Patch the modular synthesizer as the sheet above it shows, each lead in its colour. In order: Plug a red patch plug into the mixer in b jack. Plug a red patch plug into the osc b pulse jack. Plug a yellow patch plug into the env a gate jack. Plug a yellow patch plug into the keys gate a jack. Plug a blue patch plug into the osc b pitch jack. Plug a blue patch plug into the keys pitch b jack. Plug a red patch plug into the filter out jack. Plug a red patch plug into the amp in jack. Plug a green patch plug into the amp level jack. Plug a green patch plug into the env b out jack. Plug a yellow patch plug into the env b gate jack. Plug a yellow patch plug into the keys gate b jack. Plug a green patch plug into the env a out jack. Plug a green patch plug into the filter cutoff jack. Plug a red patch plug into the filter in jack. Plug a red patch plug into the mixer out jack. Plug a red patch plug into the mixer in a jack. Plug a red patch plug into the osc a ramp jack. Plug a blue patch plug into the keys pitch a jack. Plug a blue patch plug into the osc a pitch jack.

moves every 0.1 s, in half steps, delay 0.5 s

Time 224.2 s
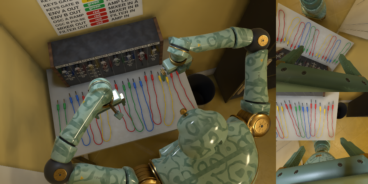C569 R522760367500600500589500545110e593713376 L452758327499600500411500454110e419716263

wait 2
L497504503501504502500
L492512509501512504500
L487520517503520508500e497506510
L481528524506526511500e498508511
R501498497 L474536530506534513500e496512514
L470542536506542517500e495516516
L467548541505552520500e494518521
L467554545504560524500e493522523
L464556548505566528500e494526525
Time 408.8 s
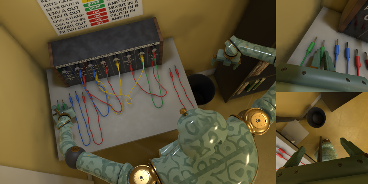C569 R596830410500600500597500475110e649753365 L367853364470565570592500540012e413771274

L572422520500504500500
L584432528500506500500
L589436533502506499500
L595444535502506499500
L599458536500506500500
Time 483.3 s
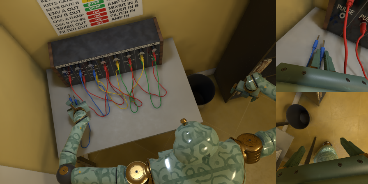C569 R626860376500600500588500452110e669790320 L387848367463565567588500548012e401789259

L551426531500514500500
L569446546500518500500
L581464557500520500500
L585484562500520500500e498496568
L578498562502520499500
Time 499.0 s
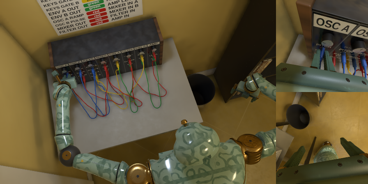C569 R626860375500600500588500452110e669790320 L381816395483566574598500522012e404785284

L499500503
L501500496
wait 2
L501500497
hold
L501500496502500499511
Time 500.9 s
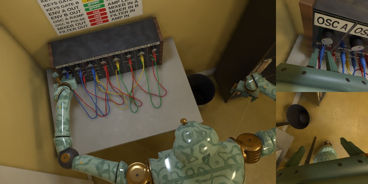C569 R626860376500600500588500452110e669790320 L382815393482563575597500523023e403785278

L521446419497502499500
L521446419
L521446419498500501500
L521446419498500501500
L519450426
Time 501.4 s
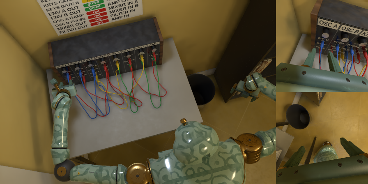C569 R626860376500600500588500452110e669790320 L385803377482563576597500523037e401783262

L516458435
L511468452
L508478468497500499500
L505490484
L502496495
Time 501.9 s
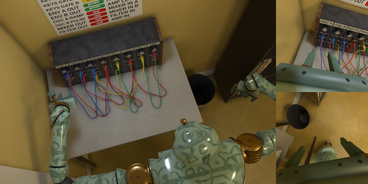C569 R626860376500600500588500452110e669790320 L390789356482564575597500522037e402782246

hold
hold
hold
hold
hold
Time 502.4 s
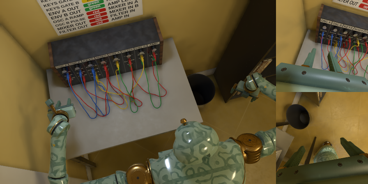C569 R626860376500600500588500452110e669790320 L393784347483565574597500522037e403782242

hold
hold
hold
hold
hold
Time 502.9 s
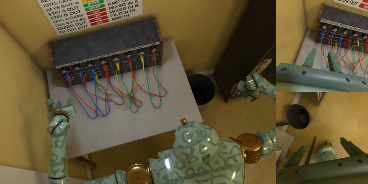C569 R626860376500600500588500452110e669790320 L392783347483565574597500522037e403782242

hold
hold
hold
hold
hold
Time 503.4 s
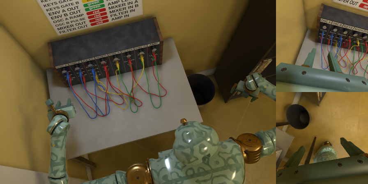C569 R626860376500600500588500452110e669790320 L392783347483565574597500522037e403782242

done
